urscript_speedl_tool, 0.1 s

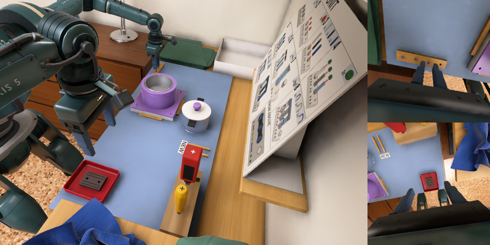R -151 362 307, 1 100 0, -27 0 -96, 76. L -96 596 970, -1 100 1, -28 1 -96, 20. Base. Camera 654, 5 71 70, 100 -7 0

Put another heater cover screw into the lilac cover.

speedl(in_tool([0.000, 0.000, 0.000, 0.00, 0.00, 0.00]), a=5) # right
rq_move(80) # right
speedl(in_tool([0.003, 0.002, 0.042, 0.00, 0.00, 0.00]), a=5) # left
rq_move(209) # left
set_base([0.000, 0.000, 0.00])
